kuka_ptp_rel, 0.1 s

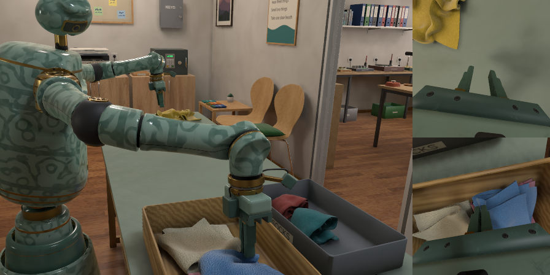R joints 97 80 -93 60 116 -95 8, 441 -692 59, 3 -12 -99, 4 -99 12, 3. L joints 81 71 -58 88 116 -116 52, 524 502 121, 14 7 -99, 0 -100 -7, 34. Torso joints 247. Base. Camera 148 -1268 469, 32 91 -28, 95 -32 2

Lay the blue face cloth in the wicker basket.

R: PTP_REL {A1 -0.80, A2 -0.90, A3 0.11, A4 -2.63, A5 2.35, A6 -0.23, A7 -1.38}
R: GRIP(0.4)
L: PTP_REL {A1 0.01, A2 0.03, A3 0.00, A4 0.07, A5 0.02, A6 -0.02, A7 0.05}
